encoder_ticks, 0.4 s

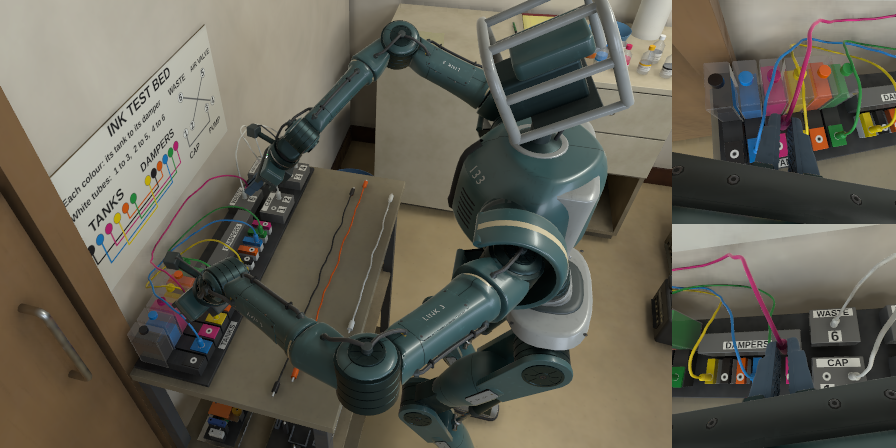R joints 112 11 -123 83 75 -47 74, 627 -19 153, 64 10 -76, 17 -98 1, 10. L joints 103 60 -109 90 87 -43 14, 616 317 146, 61 -21 -77, -34 -94 -1, 10. Torso joints 359. Base. Camera 142 836 986, 22 -67 -71, -96 -28 -3
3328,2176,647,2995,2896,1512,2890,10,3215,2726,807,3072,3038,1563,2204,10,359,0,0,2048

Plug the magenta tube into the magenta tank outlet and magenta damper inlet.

3256,2202,632,3120,2611,1486,3141,0,3139,2786,784,3156,2876,1703,2324,0,359,0,0,2048
